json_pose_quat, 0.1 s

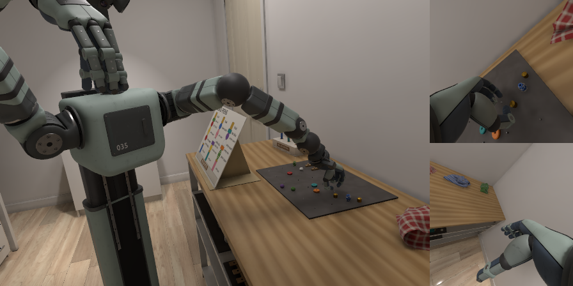R 517 -222 467, 0 0 -100, 100 0 0, 81, tips 13 -10 103, 18 89 104, 3 90 105, -11 90 102. L 529 477 35, 7 -3 -100, -26 -96 1, 12, tips 14 -22 91, 14 -56 92, 6 -37 63, -8 -34 55. Base. Camera 886 -377 482, -70 65 -28, 70 71 -9
{"right": {"position": [0.517, -0.222, 0.467], "rotation": [0.001, -0.707, -0.707, 0.001], "gripper": 0.081, "thumb": [0.013, -0.010, 0.103], "index": [0.018, 0.089, 0.104], "middle": [0.003, 0.090, 0.105], "ring": [-0.011, 0.090, 0.102]}, "left": {"position": [0.529, 0.477, 0.035], "rotation": [0.010, 0.991, -0.132, 0.035], "gripper": 0.012, "thumb": [0.014, -0.022, 0.091], "index": [0.014, -0.056, 0.092], "middle": [0.006, -0.037, 0.063], "ring": [-0.008, -0.034, 0.055]}, "base": [0.000, 0.000, 0.000]}

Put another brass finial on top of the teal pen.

{"right": {"position": [0.516, -0.221, 0.467], "rotation": [0.000, -0.707, -0.707, 0.000]}, "left": {"position": [0.531, 0.477, 0.029], "gripper": 0.011, "thumb": [0.014, -0.023, 0.091]}}
